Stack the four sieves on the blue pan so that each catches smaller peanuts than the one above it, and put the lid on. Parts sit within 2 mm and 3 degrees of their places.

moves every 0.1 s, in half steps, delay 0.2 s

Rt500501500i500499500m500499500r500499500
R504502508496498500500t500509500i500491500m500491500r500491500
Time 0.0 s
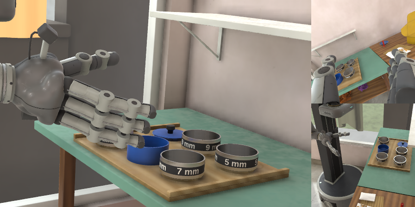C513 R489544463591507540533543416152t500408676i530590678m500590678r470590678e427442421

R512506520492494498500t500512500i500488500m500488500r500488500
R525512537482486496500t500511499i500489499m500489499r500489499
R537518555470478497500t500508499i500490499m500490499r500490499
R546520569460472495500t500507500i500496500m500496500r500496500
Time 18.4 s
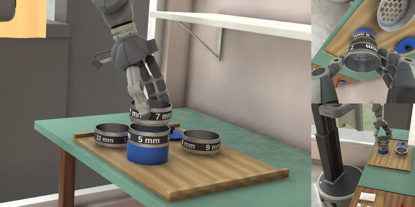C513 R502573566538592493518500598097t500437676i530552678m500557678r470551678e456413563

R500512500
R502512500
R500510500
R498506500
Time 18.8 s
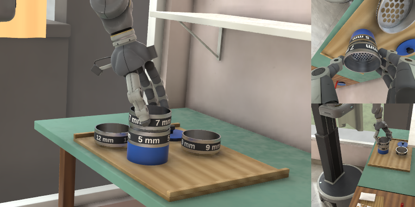C513 R502577566539592493518500598097t500437676i530552678m500557678r470551678e459416563

hold
R500500500
hold
Rt500506501m500495500r500498500
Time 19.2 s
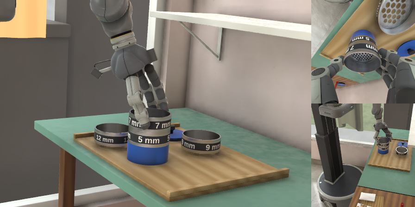C513 R502578566539592493518500598097t500437676i530552678m500557678r470551678e460417564

Rt500501500i500499500m500499500r500499500
Rt500499500i500501500m500501500r500501500
Rt500498500i500503500m500503500r500503500
Rt500497500i500504500m500504500r500504500
Rt500495500i500508500m500505500r500507500
Rt500495500i500511500m500505500r500511500
Rt500499500
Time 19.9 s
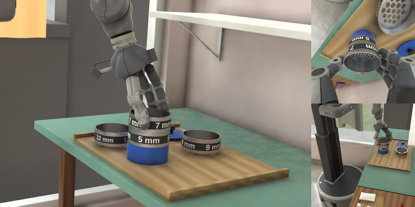C513 R502579566538592493518500598102t500434676i530554678m500560678r470553678e460417564

Rt500501500
Rt500502500
hold
hold
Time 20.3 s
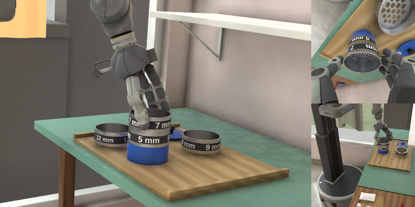C513 R502579566539592494518500598108t500433676i530564678m500565678r470564678e460417564

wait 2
R504488498t500495500i500506500m500506500r500506500
R510476498
R526464499500498500500
R542460501500494498500
R558466511500492498500
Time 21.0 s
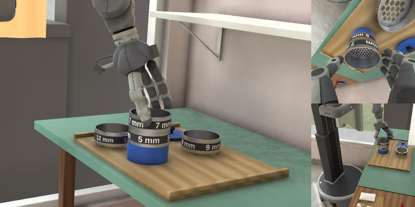C513 R504575565538592494517500598117t500429676i530569678m500569678r470569678e459415563

R566478518498492498500
R565498536498492498500
R557520551500492498500
R551536557500490498500
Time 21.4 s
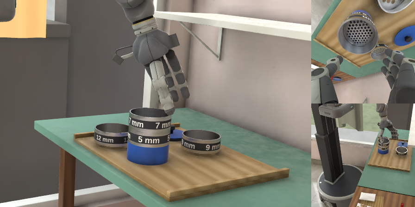C513 R517569569540592496511500599118t500428676i530570678m500570678r470570678e454413565

R543544561500490498500
R533542557500492498500
R523534547
R517526534500498498500
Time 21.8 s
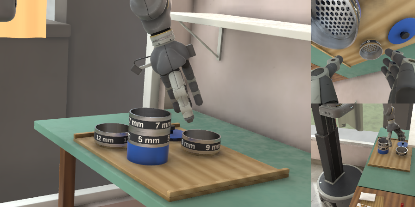C513 R528577582541591498504500600119t500428676i530570678m500570678r470570678e453425576

R511516522
R504508510
hold
hold
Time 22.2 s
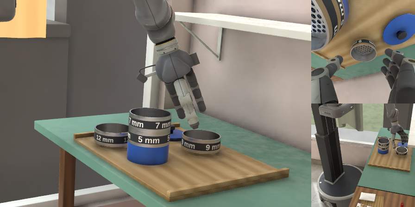C513 R531582589541591498503501600119t500428676i530570678m500570678r470570678e450435585

hold
hold
R508508500
R516520500
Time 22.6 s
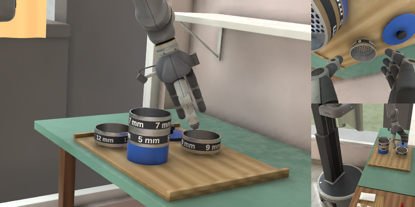C513 R531582589542591498503500600119t500428676i530570678m500570678r470570678e451435584

R522536499
R524546501
R520546500
R512540500
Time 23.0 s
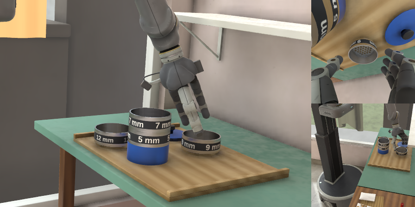C513 R535588589542591498503501600119t500428676i530570678m500570678r470570678e454439585

R508530500
R504522500
R502510500
hold
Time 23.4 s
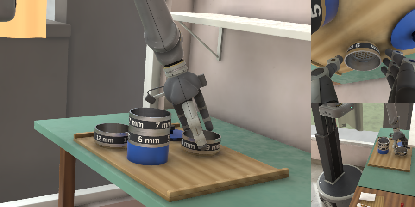C513 R537596589542591498503501600119t500428676i530570678m500570678r470570678e460447584

hold
hold
Rt500508500i500497500m500496500r500496500
Rt500515500i500489500m500488500r500489500
Ri500489500m500488500r500489500
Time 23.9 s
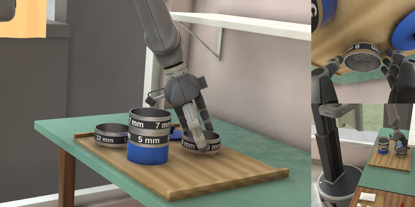C513 R537597589542591498503500600118t500428676i530570678m500570678r470570678e461448584

Rt500508500i500489500m500488500r500489500
Rt500496501i500501500m500499500r500501500
R500500500t500504501i500499500m500495500r500499500
Rt500514500i500496500m500491500r500495500
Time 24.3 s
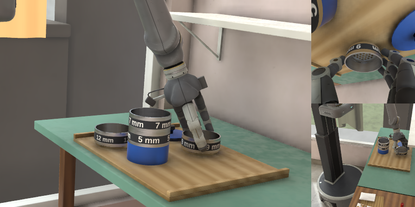C513 R537597589542591498503500600099t500439676i530558678m500561678r470558678e461448584

Rt500518500i500493500m500490501r500492500
R500498500t500520499i500488500m500484500r500488500
R500486500t500520499i500489500m500480500r500488500
R498472500t500520498r500488499
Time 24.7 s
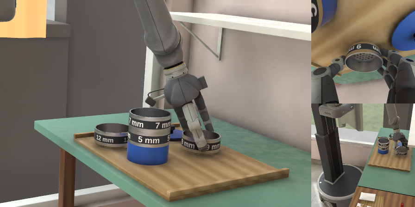C513 R537597589542591498503500600098t500441676i530556678m500562678r470556678e461448584

R494452496t500520498i500492499r500490499
R490434492t500519498i500494499m500483499r500492499
R484418488t500517499m500484500r500493500e456438499
R478408485t500515500i500496500m500485500e444432499
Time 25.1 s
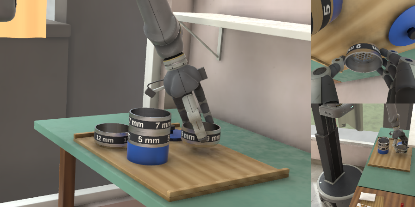C513 R537589588542591499503500600097t500440676i530554678m500560678r470554678e458443584

R467406479t500514500m500486500r500494500e438428493
R459412473t500513500i500497500r500495500e438428485
R447430463t500513500m500487500e451430473
R433454456t500512500e471432457
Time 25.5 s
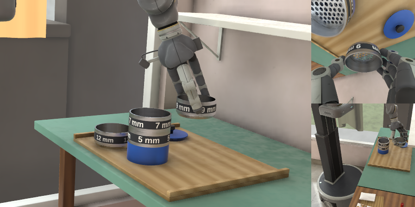C513 R531569584542591499503500600097t500440676i530554678m500560678r470554678e448427581

R423478448i500497500e502434434
R419496444e526444421
R427504450500500502500e532460427
R437506459e525476447
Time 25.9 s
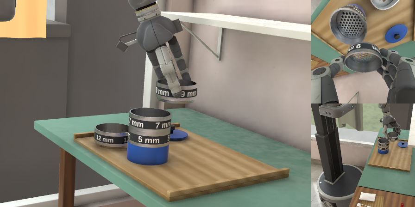C513 R515560574542591499503500600097t500440676i530554678m500560678r470555678e443410570

R455506473e515488468
R472504483e510494482
R486502490e504498494
hold
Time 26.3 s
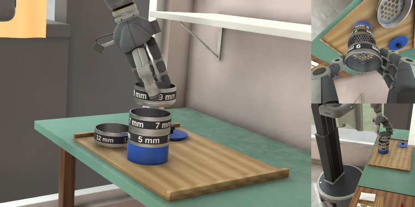C513 R503562566542591499503500600097t500440676i530554678m500560678r470555678e449404557

hold
hold
R500510496500500502500
R500520494
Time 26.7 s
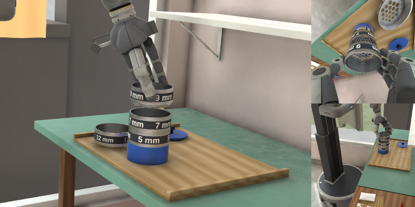C513 R502562566541591499503500600097t500440676i530554678m500560678r470555678e450403556

R502520496500500502500
R500518498
R498514500
R498512500
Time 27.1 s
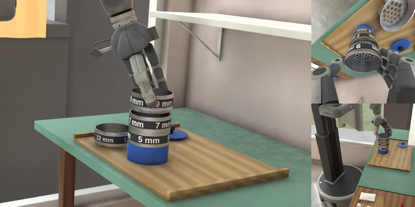C513 R502566565540592499503500600097t500440676i530554678m500560678r470555678e453406556

R500512500
R500512500
hold
R500502498
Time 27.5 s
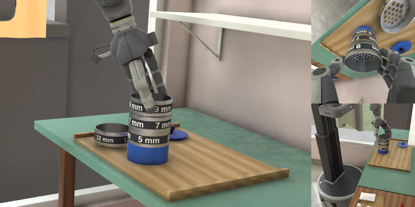C513 R502569565540592499503500600097t500440676i530554678m500560678r470555678e456408557

hold
hold
Rt500509500i500498500m500490500r500497500
Rt500503500i500499500m500497500r500499500
Rt500499500i500501500m500501500r500501500
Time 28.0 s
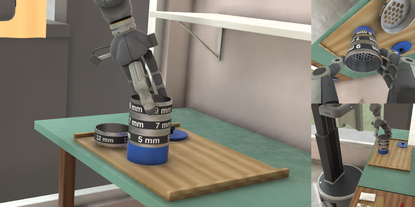C513 R502569565540592499503500600099t500439676i530555678m500561678r470555678e457409557

Rt500498500i500502500m500502500r500502500
Rt500497500i500504500m500503500r500503500
Rt500496500i500505500m500504500r500504500
Rt500495500i500508500m500506500r500508500
Rm500503500
Rt500498500m500499500
hold
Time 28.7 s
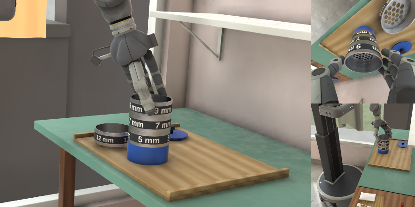C513 R502569565540592499503500600109t500434676i530561678m500567678r470561678e457409557

hold
hold
R488500506500502500500t500494500i500506500m500505500r500506500
R472502513500504500500
R452504519500508500500e476500521
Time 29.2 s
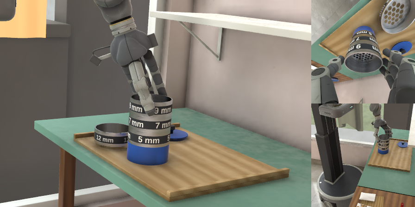C513 R502569565540592499503500600108t500433676i530564678m500565678r470564678e457409557

R439506527500512502500e465502533
R429512540500516502500
R425520554500520500500
R434528564498522500500
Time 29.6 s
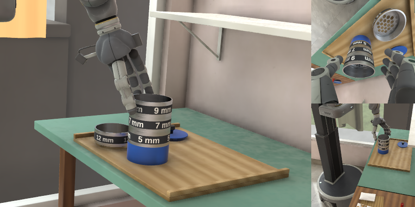C513 R491570570539592496511500599118t500428676i530569678m500570678r470570678e452409562

R446532569498520500500e446536567
R460534565500516500500e471536547
R471532555500512502500e489534532
R481524542
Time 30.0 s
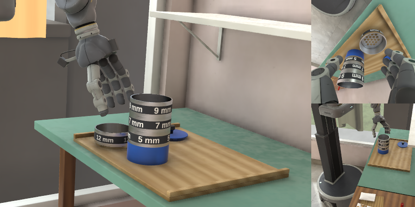C513 R477577584538592490526500597119t500428676i530569678m500570678r470570678e438415578

R489514528502502500500
R494506512
R498502502
hold
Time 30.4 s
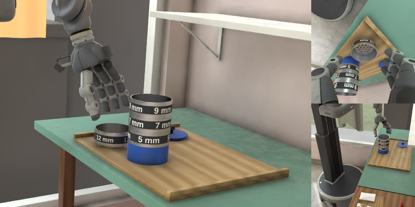C513 R473582592537592488530500595119t500428676i530569678m500570678r470570678e436421583

hold
R506510500500502500500
R514522498500504500500
R522536497500504500500
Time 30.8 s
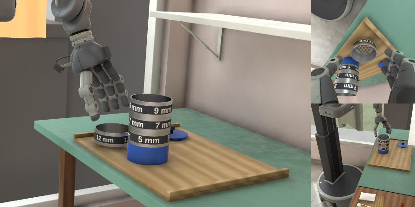C513 R473582592537592488530500595119t500428676i530569678m500570678r470570678e436421583

R524544497500506500500
R520544498
R514538498
R508530498
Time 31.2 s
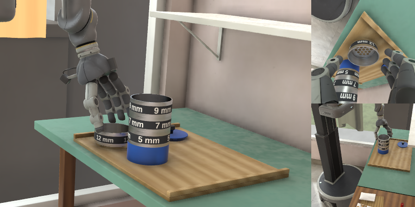C513 R477591592537592486534500594119t500428676i530569678m500570678r470570678e439429587

R504522498
R502512500
hold
hold
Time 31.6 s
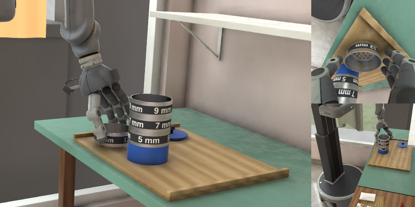C513 R479597591537592486534500594119t500428676i530569678m500570678r470570678e440435590

hold
Rt500510500i500492500m500492500r500492500
Rt500513500i500488500m500488500r500489500
Ri500488500m500488500r500489500
Rt500507500i500495500m500495500r500490500
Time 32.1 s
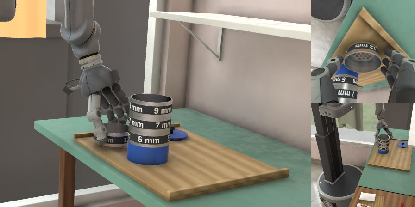C513 R479597591537592487534500594111t500432676i530566678m500566678r470566678e440436590

Rt500493500i500495500m500501500r500496500
Rt500494500i500500499m500499500r500501500
Rt500503500i500496500m500495500r500498500
Rt500517500i500490500m500488500r500491500
Rt500525499i500487500m500485500r500487499
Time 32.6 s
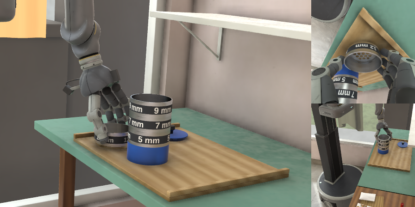C513 R479597591537592487534500594104t500434676i530556678m500561678r470556678e440436590

Rt500521499
R500492500t500520499i500489499m500484499r500490499
R500478500t500518499i500490499r500491499
R500458500500498500500t500515500i500492500m500486500r500492500
